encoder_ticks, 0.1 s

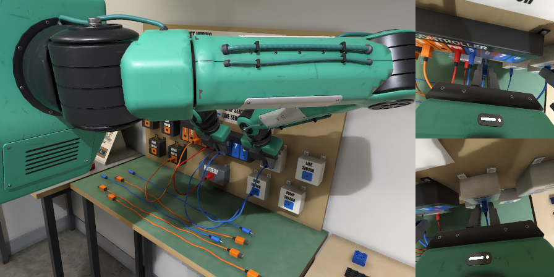R joints 96 45 -120 110 -135 54 -93, 646 -225 999, 57 1 -82, 0 -100 -2, 18. L joints 88 7 -110 94 -131 72 -80, 630 -62 1000, 58 0 -81, 0 -100 -1, 11. Torso joints 760. Base. Camera -146 -589 1385, 75 57 -35, 62 -79 5
3135,2555,678,3295,514,2664,986,18,3054,2133,792,3118,558,2870,1139,11,760,0,0,2048

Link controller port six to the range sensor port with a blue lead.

3135,2555,678,3295,514,2664,986,18,3054,2132,792,3107,560,2864,1131,0,760,0,0,2048
